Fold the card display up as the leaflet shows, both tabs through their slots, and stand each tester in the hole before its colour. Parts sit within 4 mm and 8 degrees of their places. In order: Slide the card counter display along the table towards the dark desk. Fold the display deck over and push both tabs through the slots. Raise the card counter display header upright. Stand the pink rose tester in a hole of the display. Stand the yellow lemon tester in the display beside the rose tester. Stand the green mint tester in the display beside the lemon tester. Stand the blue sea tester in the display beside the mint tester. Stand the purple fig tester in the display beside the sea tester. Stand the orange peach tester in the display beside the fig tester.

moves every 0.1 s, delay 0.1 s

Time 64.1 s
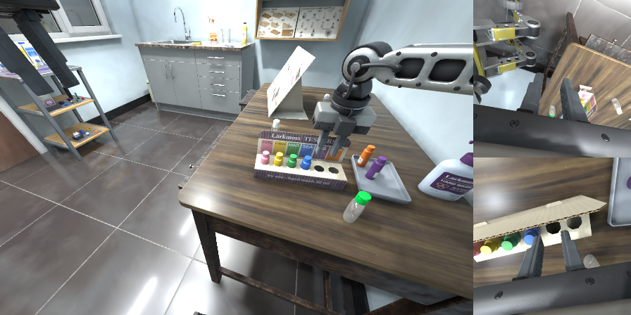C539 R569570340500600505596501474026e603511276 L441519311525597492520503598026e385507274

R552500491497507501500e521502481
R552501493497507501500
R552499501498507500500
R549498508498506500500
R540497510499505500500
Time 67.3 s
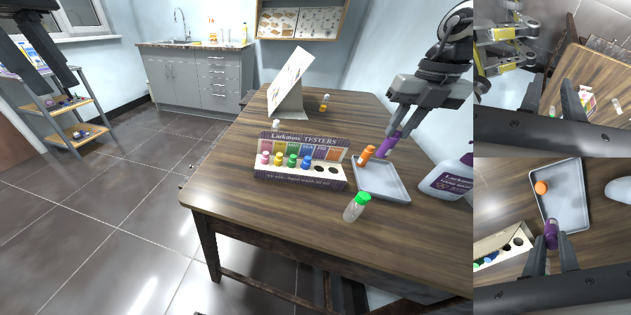C539 R595554340500600500593500463018e608507269 L441519311525597492520503598026e385507274

R453502497500492500500
R451502503500492501500
R451501507500493501500
R457506508500493500500
R465516507500494500500e482502516
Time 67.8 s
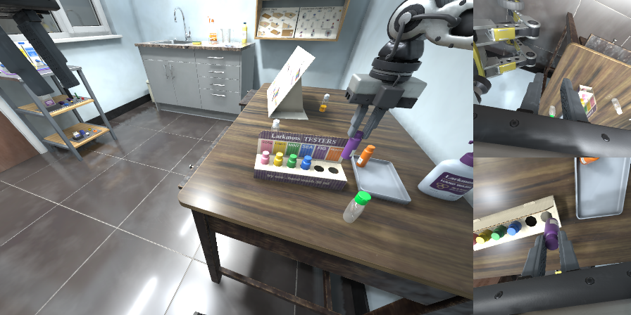C539 R569555340500600501597500477018e600506276 L441519311525597492520503598026e385507274

R477524505e489505511
R490525502500499501500
R498519500
R501509500
R501502500
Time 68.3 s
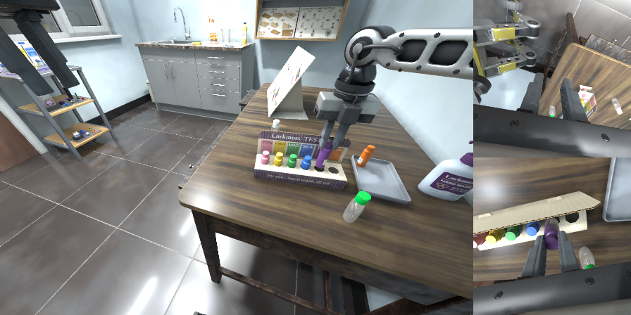C539 R561565341499600500598501481018e598509279 L441519311525597492520503598026e385507274

hold
hold
R501502501
R502505501
R501507500
R500508500
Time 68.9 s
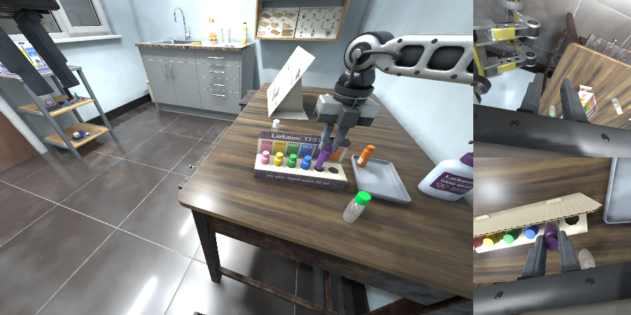C539 R561567342499600500598501481018e598510279 L441519311525597492520503598026e385507274

R500511500
R500514500
R500515500
R500515500
R500512500
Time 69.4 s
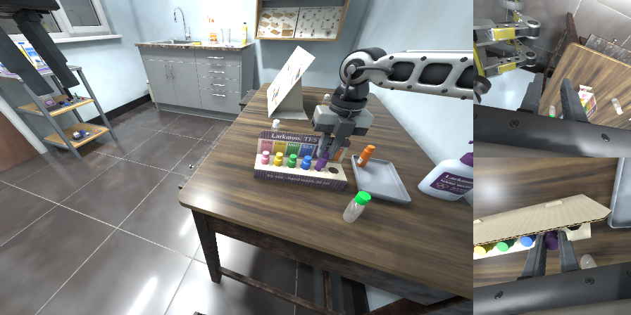C539 R561574342499600500598501481018e599513280 L441519311525597492520503598026e385507274

R500509500
R500505500
hold
R500500500
hold
R500500500500500500510
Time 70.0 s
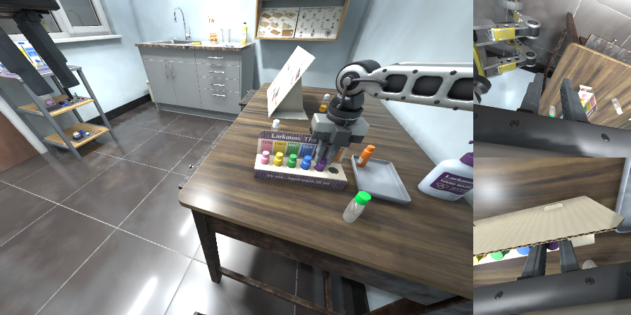C539 R561577342499600500598501481018e599515280 L441519311525597492520503598026e385507274

R500500500500500500508
hold
hold
R500498500
R501488500500500499500
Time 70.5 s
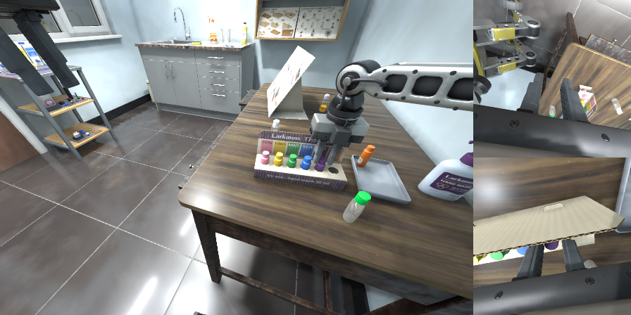C539 R561577342499600500598501481026e599515280 L441519311525597492520503598026e385507274

R504479499500501499500
R520482495500504500500
R538491492500507500500e519495483
R548497492500509500500e522498480
R550499495500510500500e519501483
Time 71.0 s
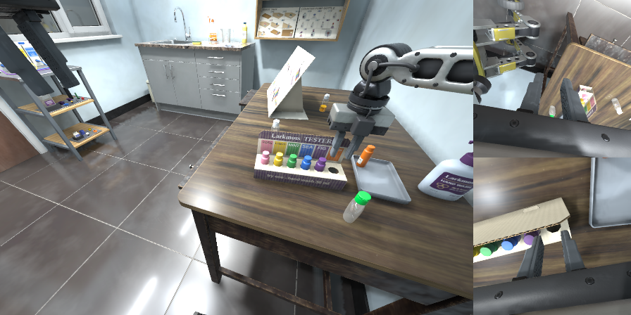C539 R578570339500600500595500470026e606512274 L441519311525597492520503598026e385507274

R549499506500510500500
R545498518500510500500
R538497528499510499500
R532496534500509499500
R524497531500507499500
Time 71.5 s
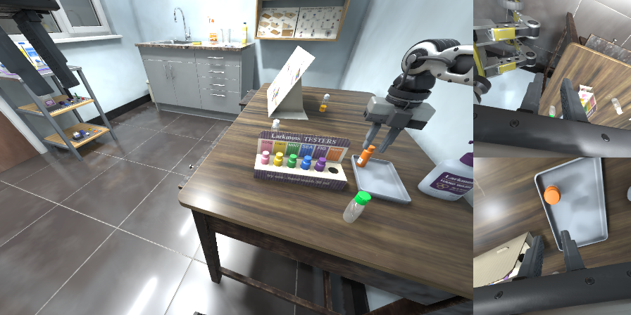C539 R598569350500600500589500455026e603515278 L441519311525597493520503598026e385507274

R518498524500506499500
R510499515
hold
hold
hold
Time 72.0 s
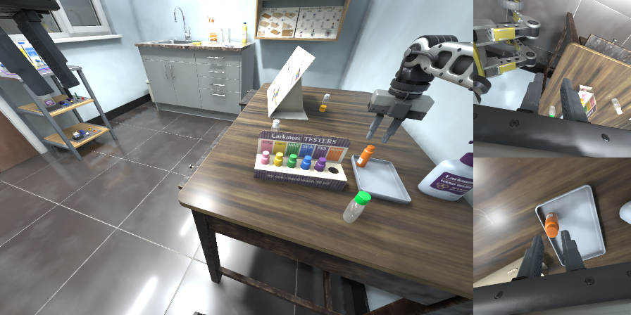C539 R603568356500600500587499450026e594518285 L441519311525597493520503598026e385507274

R499508500
R499517500
R500521500501500501500
R500518500
R500510500
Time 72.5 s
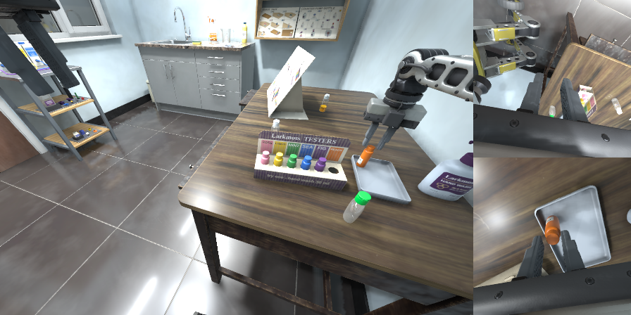C539 R603576356500600501587500450026e597521284 L441519311525597492520503598026e385507274

hold
hold
R500500500500500500488
hold
hold
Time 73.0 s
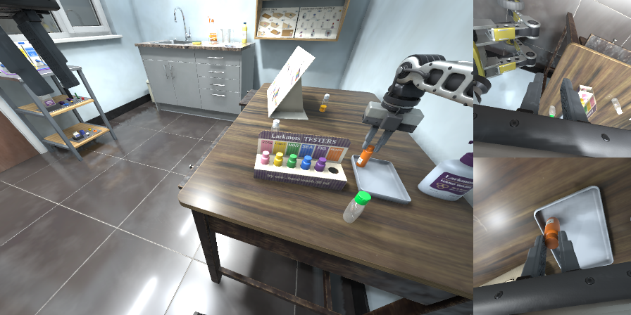C539 R603577356500600501587501450018e597521284 L441519311525597492520503598026e385507274

hold
R500498500500500500494
R500488500
R500474500
R500460500499500500500
R498454498
R491462491499498499500
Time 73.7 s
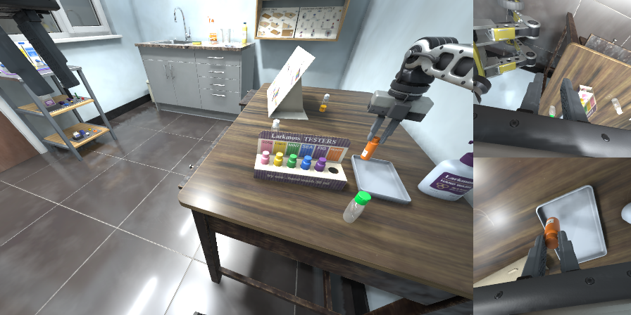C539 R603564356500600500587500450018e592515285 L441519311525597492520503598026e385507274

R485474482500495499500
R480484474500493500500
R474493468500490501500e529485471
R466501467499488501500
R457503475499488501500
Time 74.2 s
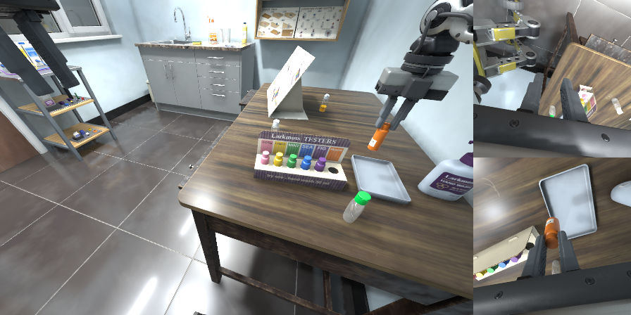C539 R593553344501600500592499462018e605507272 L441519311525597492520503598026e385507274

R452505487499488501500
R454512499500488501500
R463521504500491500500
R481527503500496500500
R495525501
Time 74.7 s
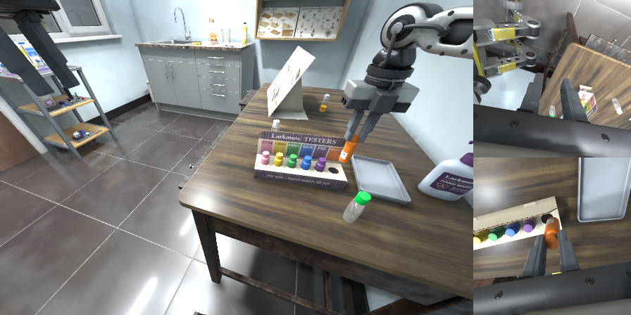C539 R571560340501600500598499480018e602509276 L441519311525597492520503598026e385507274

R500514500
R500504500
hold
hold
R501502500e499497500
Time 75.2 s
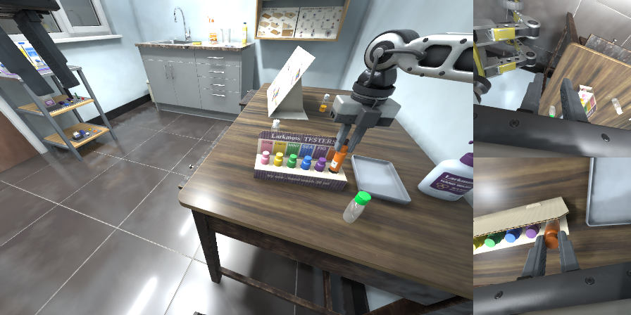C539 R570566340500600500598500480018e603510276 L441519311525597492520503598026e385507274

R500504500
R499506500
R500508500
R500511500
R500514500
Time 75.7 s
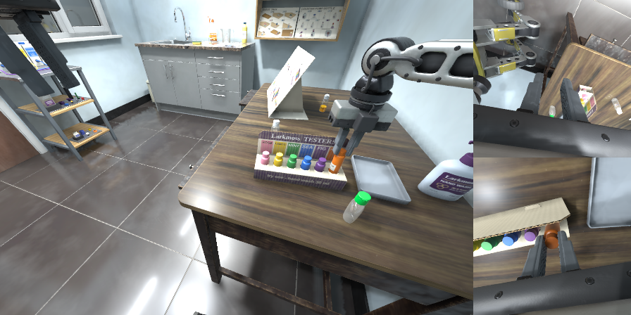C539 R570570340500600500598500480018e603511276 L441519311525597492520503598026e385507274

R501515500
R500515500
R500513500
R500510500
R500505500
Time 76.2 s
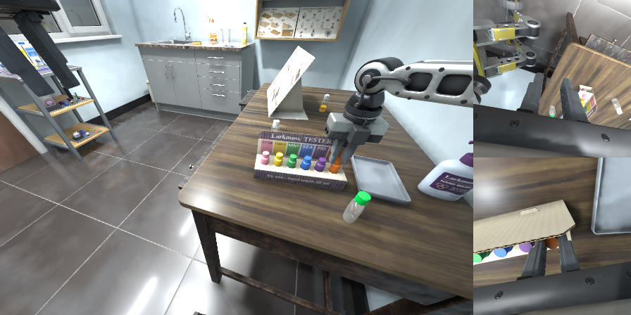C539 R570577340500600500598500480018e604514277 L441519311525597492520503598026e385507274

hold
hold
R500500500500500500510
R500500500500500500508
hold
hold
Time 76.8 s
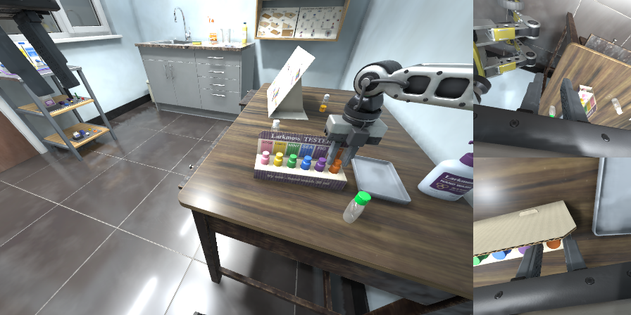C539 R570577340500600500598500480026e604515277 L441519311525597492520503598026e385507274

R500495500
R500485500
R500474500
R500464499
R499459494
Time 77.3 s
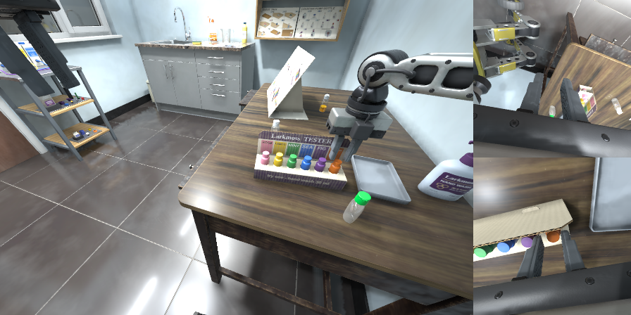C539 R570569340500600500598500480026e603511276 L441519311525597492520503598026e385507274

R498458487e501480489
R498463479e505481485
R497470473e509485482
R497477473e509489483
R498484479
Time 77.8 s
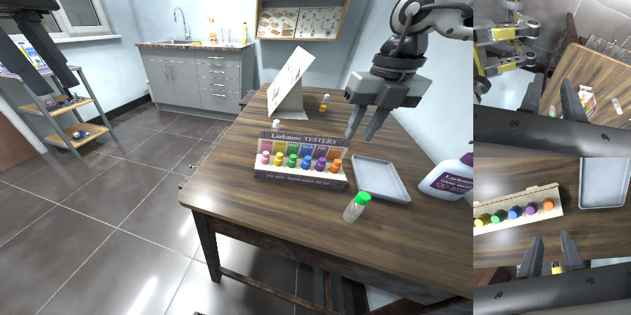C539 R569549330501600501598500480026e607502267 L441519311525597492520503598026e385507274

R499490487
hold
hold
hold
hold
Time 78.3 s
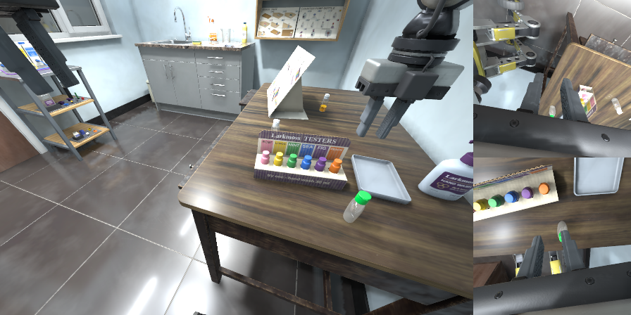C539 R569546325500600500598500480026e608500265 L441518311525597492520503598026e385507274

hold
hold
hold
hold
hold
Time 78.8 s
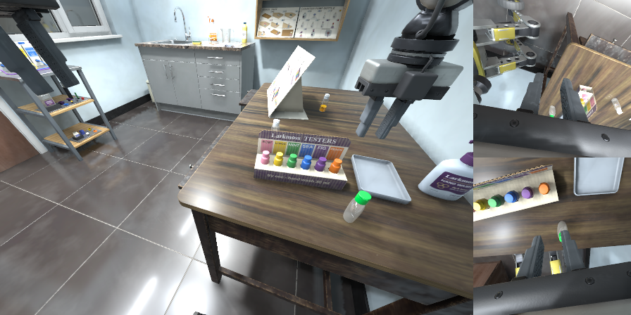C539 R569546325500600500598500480026e608501265 L441518311525597492520503598026e385507274

hold
hold
hold
hold
hold
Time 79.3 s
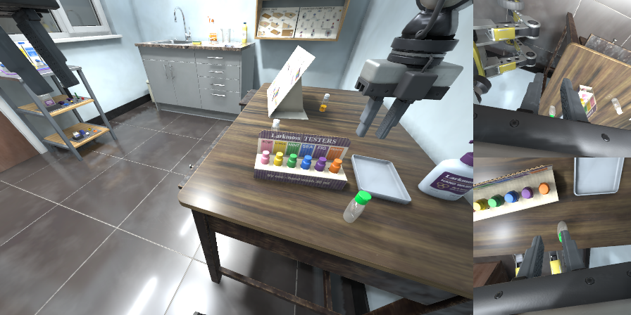C539 R569546325500600500598500480026e608501265 L441518311525597492520503598026e385507274

done
